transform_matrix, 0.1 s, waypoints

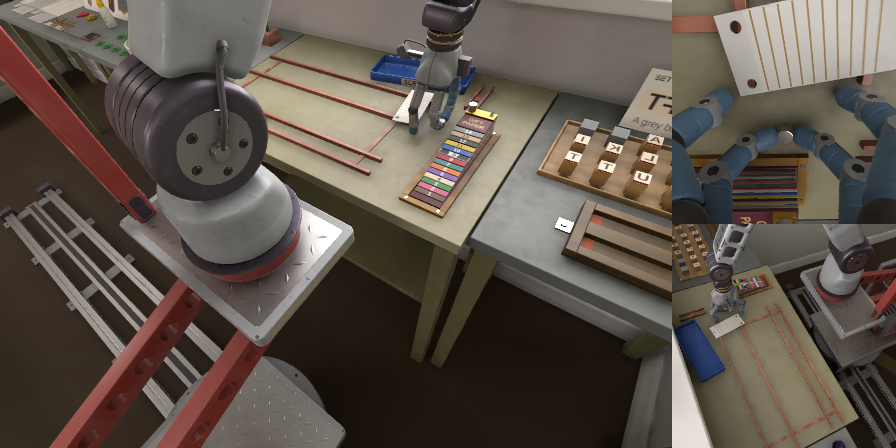R 748 -81 796, 0 0 -100, 100 1 0, 83, tips 19 -49 147, 18 50 147, -18 15 144, -18 -14 144. Base. Camera 174 -321 1225, 43 44 -78, 60 -79 -11
matrix: -0.011 1.000 0.004 0.748 1.000 0.011 0.001 -0.081 0.001 0.004 -1.000 0.796; gripper: 0.083; thumb: 0.019 -0.049 0.147; index: 0.018 0.050 0.147; middle: -0.018 0.015 0.144; ring: -0.018 -0.014 0.144
base: 0.000 0.000 0.000

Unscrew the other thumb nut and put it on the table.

matrix: -0.011 1.000 0.004 0.748 1.000 0.011 0.001 -0.081 0.001 0.004 -1.000 0.797; index: 0.018 0.049 0.147; middle: -0.018 0.018 0.143; ring: -0.018 -0.017 0.144
